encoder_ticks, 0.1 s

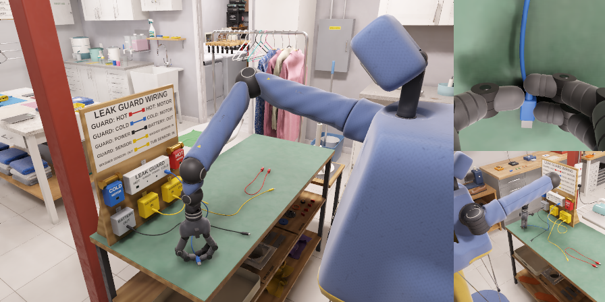R joints 103 5 -122 106 -54 7 -43, 617 130 2, -6 5 -100, -62 -79 0, 3, tips 0 -16 158, 15 4 158, -15 15 159. Torso joints 692. Base. Camera -22 801 843, 54 -74 -40, -81 -58 -2
3223,2105,665,3259,1434,2130,1562,3,0,-16,158,15,4,158,-15,15,159,692,0,0,2048

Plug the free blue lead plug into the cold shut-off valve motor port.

3231,2106,665,3262,1435,2137,1564,0,0,8,141,15,-15,146,-15,-7,147,693,0,0,2048
